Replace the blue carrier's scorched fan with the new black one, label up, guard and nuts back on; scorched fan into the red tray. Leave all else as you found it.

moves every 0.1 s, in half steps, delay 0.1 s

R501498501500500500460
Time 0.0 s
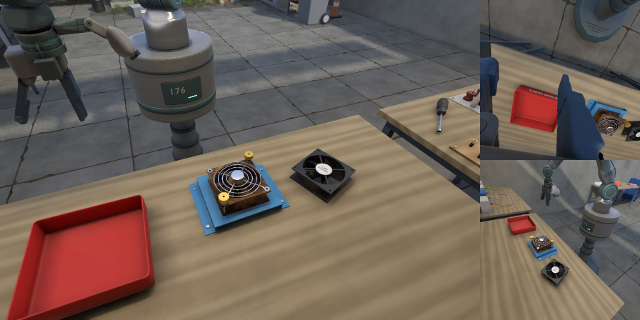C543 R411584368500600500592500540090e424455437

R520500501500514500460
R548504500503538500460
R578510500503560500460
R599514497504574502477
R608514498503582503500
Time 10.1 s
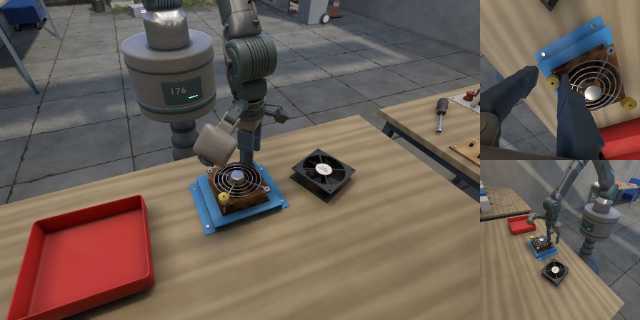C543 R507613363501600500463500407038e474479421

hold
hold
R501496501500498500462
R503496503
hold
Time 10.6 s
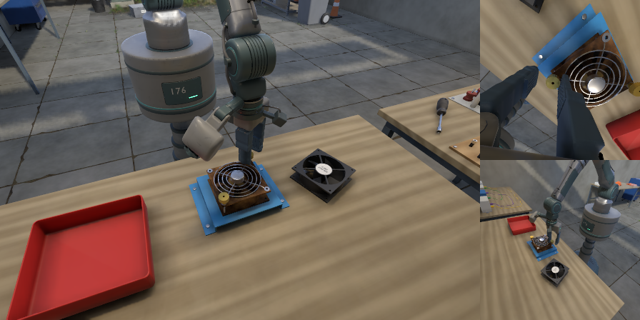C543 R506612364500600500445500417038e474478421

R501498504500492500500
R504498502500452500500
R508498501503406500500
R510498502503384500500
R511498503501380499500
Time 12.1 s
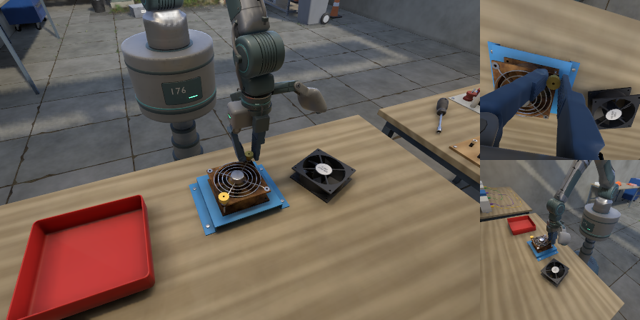C543 R511612367501600499591500542022e477477423

R490498509501382501500
R488498508501382501500
R488498505500382500500
R487498503500382500500
R489498499501380501500
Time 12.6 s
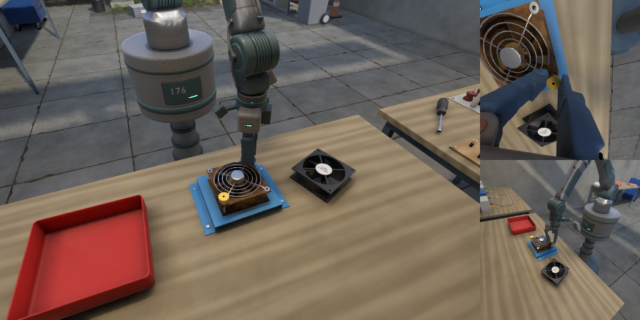C543 R508612369501600500502500600022e475476423

R489498497500380503500
R490498495499382501500
R492498494499382501500
R495498491499380501500
R498498491499388499500
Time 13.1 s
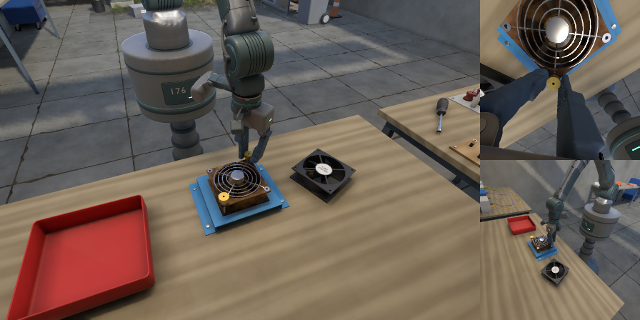C543 R506612368500600501411500546022e474477422

R499498496499430499500
hold
hold
hold
R497498503500500500516
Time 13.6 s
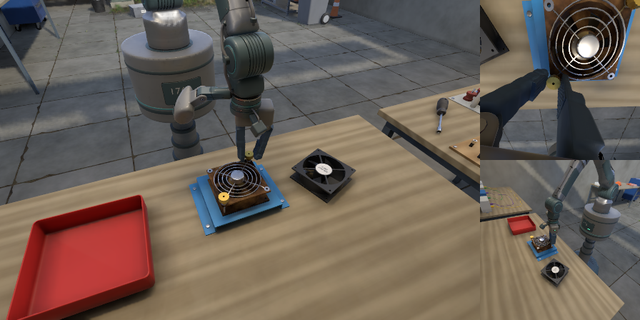C543 R505612366500600500400500494022e474477422

R493498504500508500500
R492498509500550500500
R496496514500594500500
R503496516499616501500
R508498515499620501500
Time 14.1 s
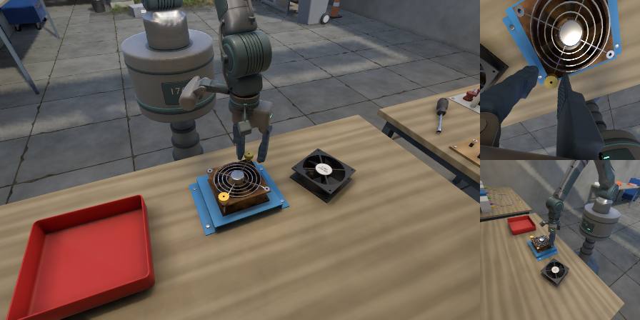C543 R505612368500600500408500540038e474476422

R511498512500620500500
R512496508500618500500
R512496505500618500500
R514498504499618499500
R513498499499618499500
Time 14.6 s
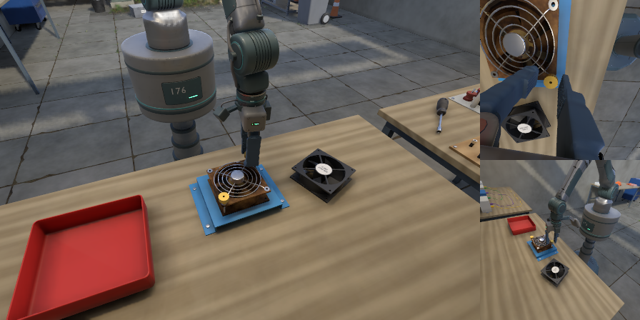C543 R508612370499600500496500600038e476476424

R513498497500618500500
R512498492500620500500
R510498491499620499500
R506498489499618499500
R502496487499618499500
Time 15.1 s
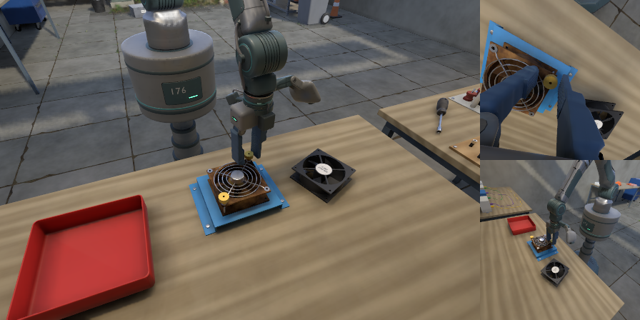C543 R512612368500600500588500547038e477478423

R500496484499618499500
R497498487500618500500
R494498487499618501500
R492498488499620501500
R488498492499620501500
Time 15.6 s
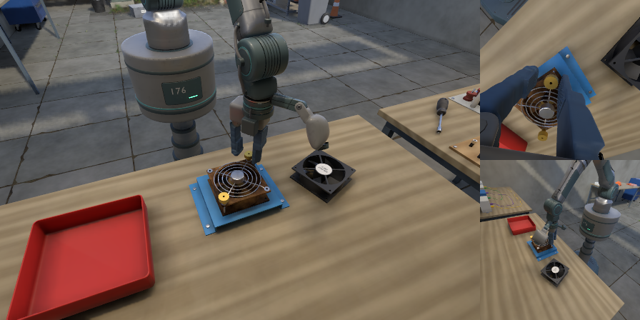C543 R511612364500600500581501442038e477480421

R486498494497618500500
R483496496497618500500
R483496499499618501500
R484498506500618500500
R487498509500610500500
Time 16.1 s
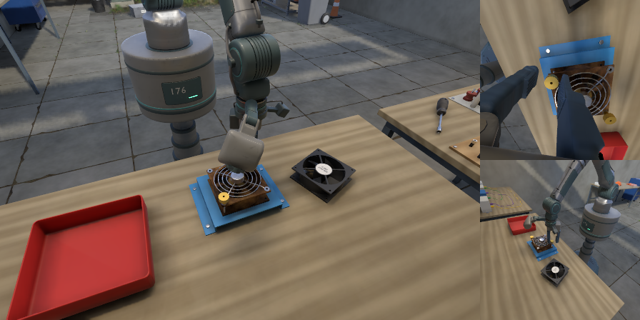C543 R507612363500600500483500401038e475479420

R493496507500570500500
hold
R500498503
hold
hold
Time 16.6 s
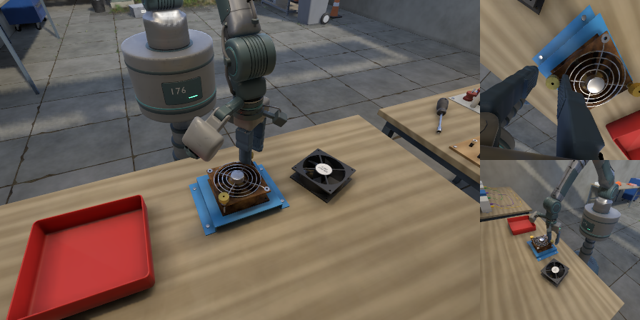C543 R506612364501600500444500417038e474478421

hold
R500498503500500500462
R501498504
hold
R501498504500492500500
R504498502500450500500
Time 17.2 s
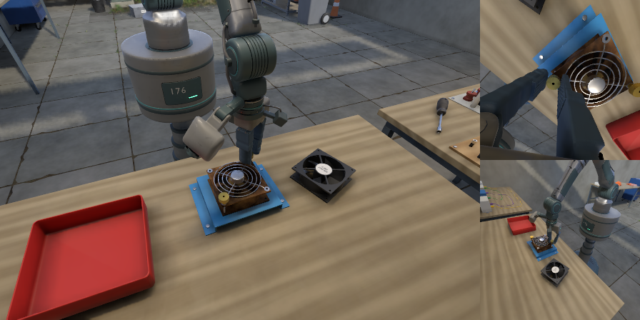C543 R506612364500600500445500417022e474478421

R508498501500406500500
R510498502500384500500
R510498505501380499500
R509498508501380499500
R508498509503380500500
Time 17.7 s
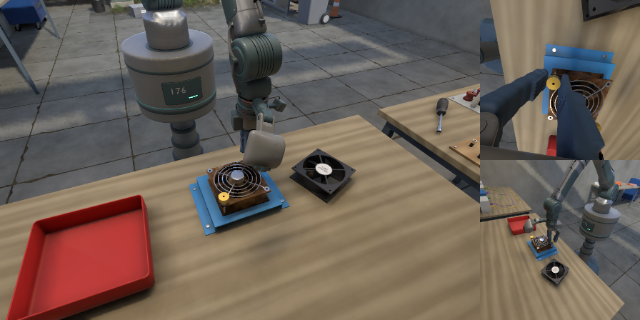C543 R509612364500600499532499405022e476479421

R508498512503380500500
R506498513503380500500
R502498514503380500500
R500498516503382500500
R498498515503382500500
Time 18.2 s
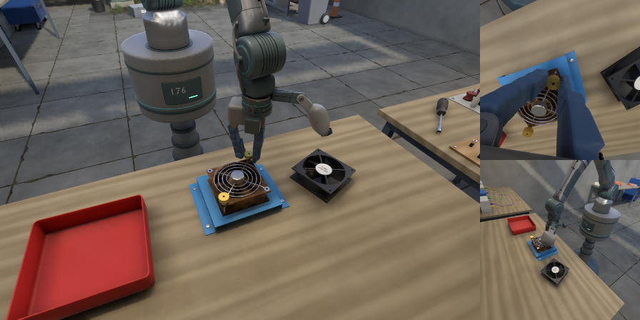C543 R511612366500600499599500488022e477478422

R496498514503382500500
R494498514501382501500
R492498512501382501500
R490498509501382501500
R488498508501382501500
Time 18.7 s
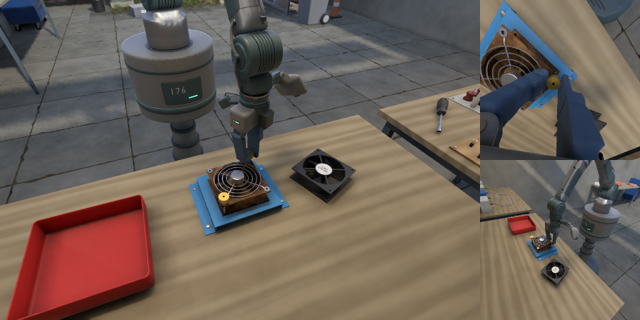C543 R510612369501600499555500584022e476477423

R488498505501382501500
R487498503501380501500
R489498499501380501500
R489498497501382501500
R490498495499382501500
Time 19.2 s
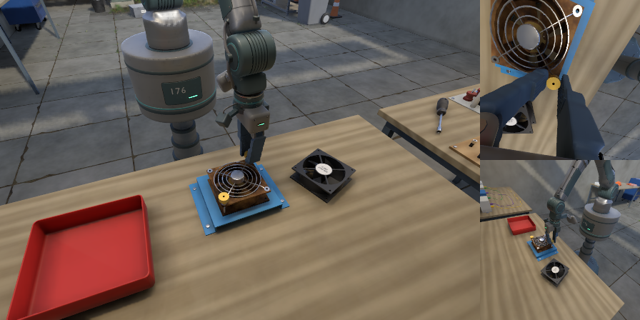C543 R507612369501600500449500586022e475476423

R492498494499382501500
R495498494499382501500
R496498493500388500500
R499498496500430500500
R500498500497476500500
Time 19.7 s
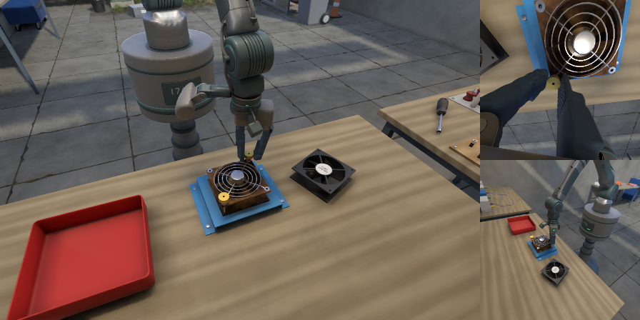C543 R505612366500600501400500498022e474477422

R500498503497496500500
hold
hold
R496498504501502499516
R493498504501510499500
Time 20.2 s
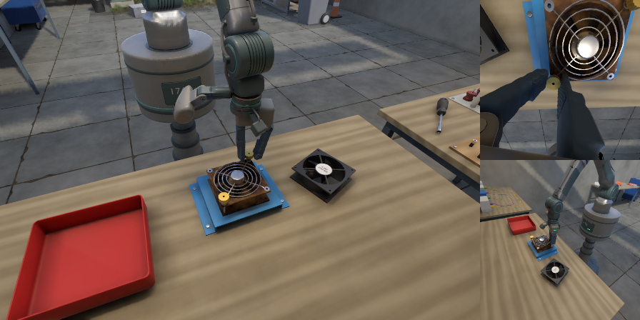C543 R505612366500600500400500494022e474477422

R494498508500550500500
R498498513499594501500
R503498516500616500500
R508498515500618500500
R511496512500618500500
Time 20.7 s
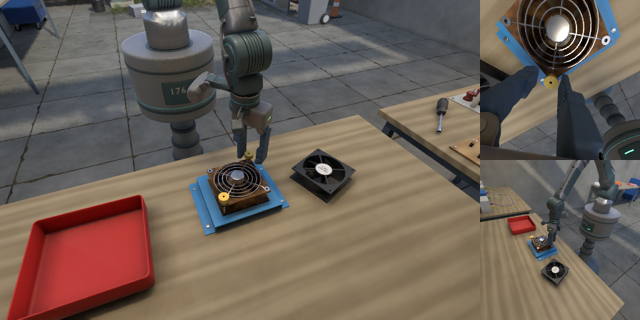C543 R505612369500600500420500560038e474476423

R512496511500620500500
R512496505500620500500
R513498502500618500500
R516498500499618499500
R514498498499618499500
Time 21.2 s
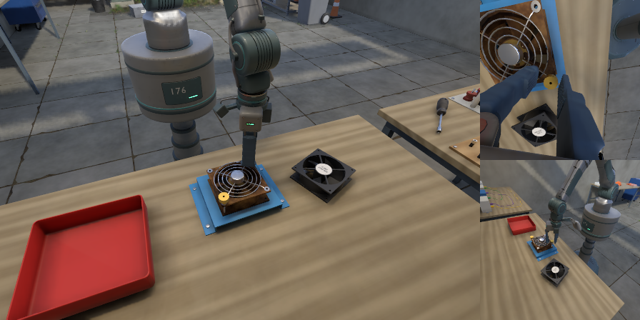C543 R509612370499600500518500598038e476476424

R510498494500618500500
R508498491500618500500
R508498488499620499500
R505496488499620499500
R500496484499618499500
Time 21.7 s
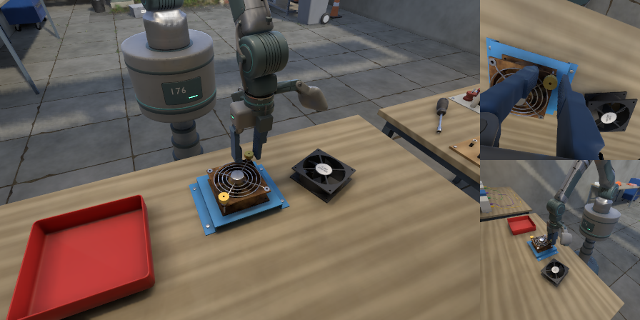C543 R512612368500600500596500527038e478478423

R495498486499618501500
R494498487499618501500
R491498490497618500500
R488498492497618500500
R486496494499618499500
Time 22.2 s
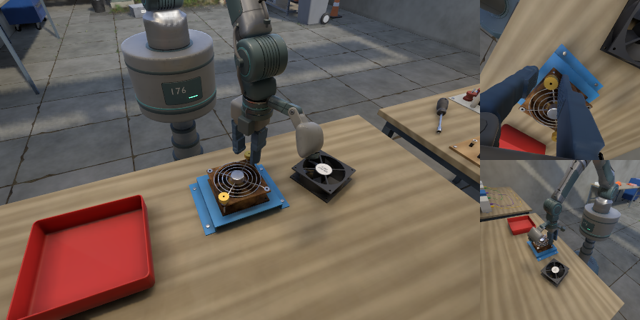C543 R510612364500600500566500425038e477480421

R483496496500618500500
R483498499499620501500
R486498505499618501500
R488498511499610501500
R491496508501570501500
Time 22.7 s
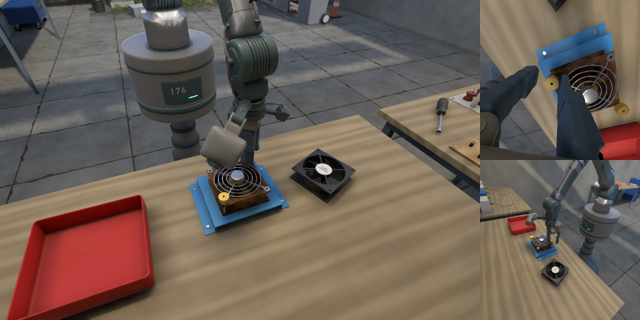C543 R507612363501600500463500407038e475479421

hold
R499498501500502500500
hold
hold
R500496503500500500462
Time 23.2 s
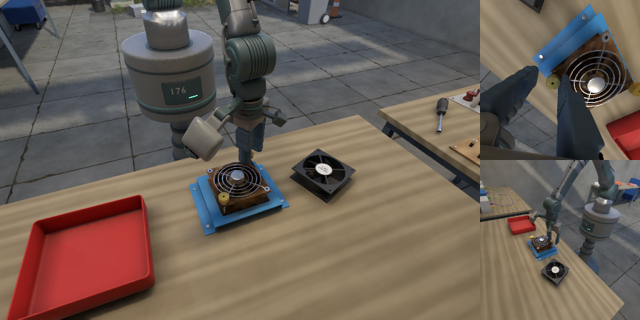C543 R506612364500600500444500417038e474478421

R501498504
R501498504
R503498503500490500500
R504498502500450500500
R508498501500406500500
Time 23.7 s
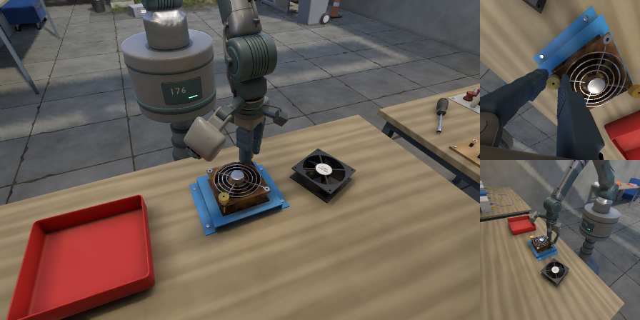C543 R507612364500600500450500413022e474478421

R511498501501384499500
R511498503501380499500
R511498506501380499500
R511498509501380499500
R508498512501380499500
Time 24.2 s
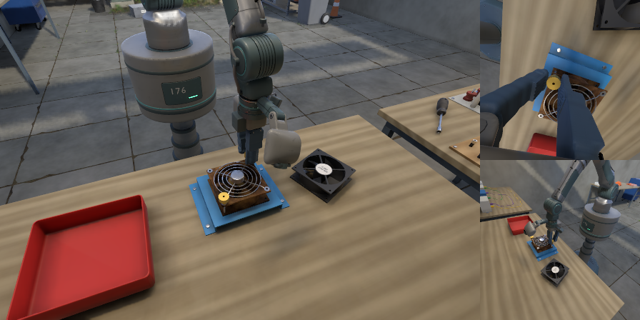C543 R509612364500600499552500415022e476479421

R506498513503380500500
R505498514503380500500
R502498514503382500500
R499498517503382500500
R498498515503380500500
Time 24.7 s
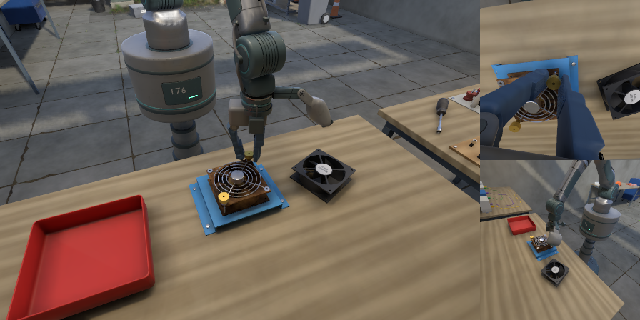C543 R511612366500600499600500509022e477478422

R494498514501380501500
R492498512501380501500
R491498511501382501500
R488498508501382501500
R487498506501382501500
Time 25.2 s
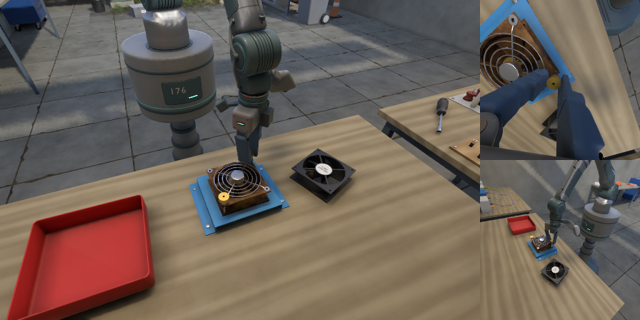C543 R509612369501600499535500594022e476477424

R487498503501382501500
R487498501501380501500
R487498498501380501500
R490498495499382501500
R492498494499382501500
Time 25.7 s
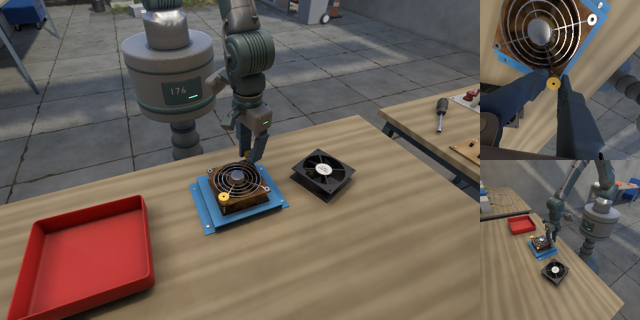C543 R506612369501600500439500580022e474476423

R493498493499382501500
R496498493499390501500
R499498496499430501500
hold
R500498503499496499500
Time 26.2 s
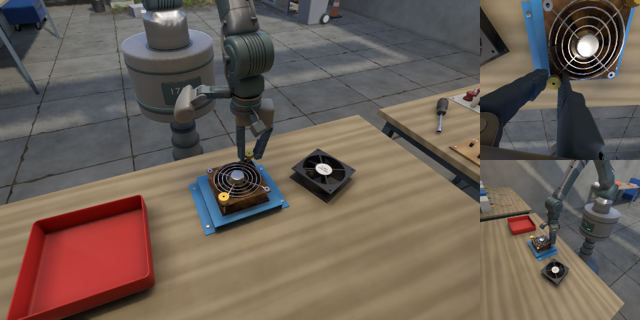C543 R505612366500600500400500495022e474477422

hold
R500498503500500500500
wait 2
R496498501500500500516
R493498504500508500500
R494498508500550500500
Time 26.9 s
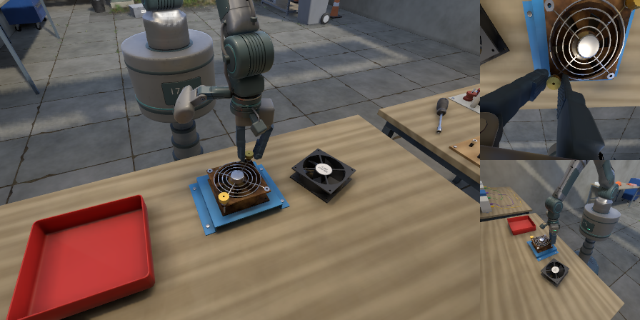C543 R505612366500600500400500494025e474477422

R498496513500594500500
R503496516500616500500
R508498515500620500500
R511498512500620500500
R511496509500618500500
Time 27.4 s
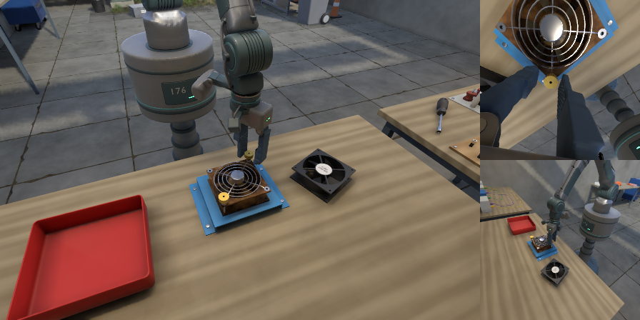C543 R505612369500600500420500560038e474476423

R514496506500618500500
R514498504500618500500
R516498500500620500500
R513498497500620500500
R510498494499618499500
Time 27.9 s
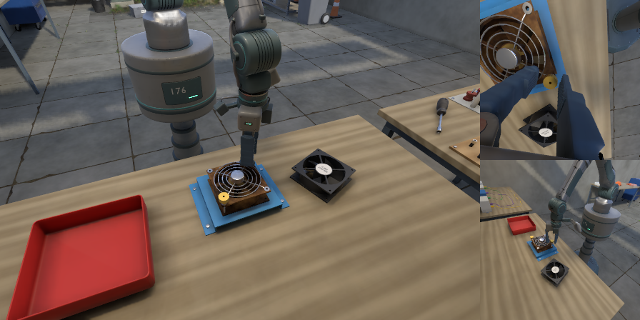C543 R509612370500600500529500596038e476476424

R509498489499618499500
R506496489500618500500
R502498487500618500500
R501498486497618500500
R497498487497620500500
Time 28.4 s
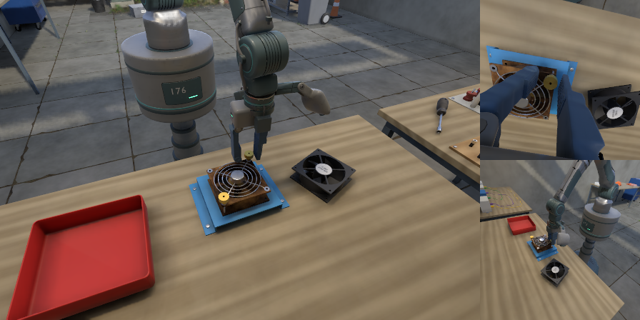C543 R512612367500600501599500516038e477478423

R494496487497620500500
R491496487500618500500
R489498491500618500500
R486498494499618501500
R483496496499618501500
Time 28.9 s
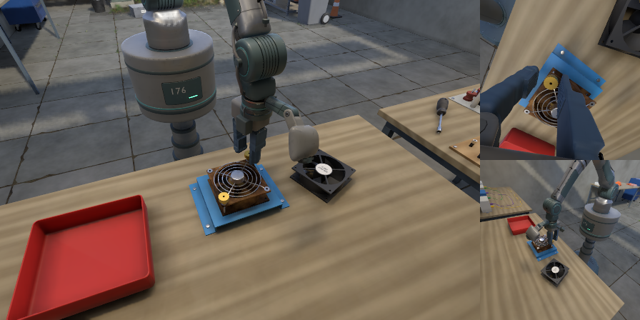C543 R510612363500600501557501418038e476480421

R482496500499618501500
R484498506499618501500
R487498509499610501500
R493498507500570500500
hold
